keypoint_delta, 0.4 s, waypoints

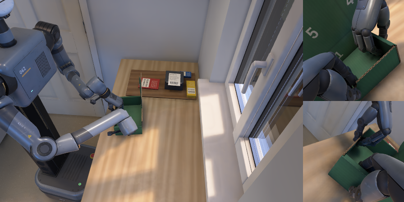R -141 1045 710, -1 100 -1, -14 1 99, 6, tips 16 48 121, 26 71 124, 6 71 123, -15 72 121. L -205 1018 833, -9 100 -1, -99 -9 9, 0, tips 17 -38 124, 24 -53 125, 6 -51 123, -13 -48 121. Base. Camera 1896, 0 74 67, 100 0 0

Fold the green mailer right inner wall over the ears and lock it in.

R500499500500499508501499495t505521491i499489498m500494499r500494500 L501508501497500500497500500t505472488i499517492m500506497r500504498 B500500500
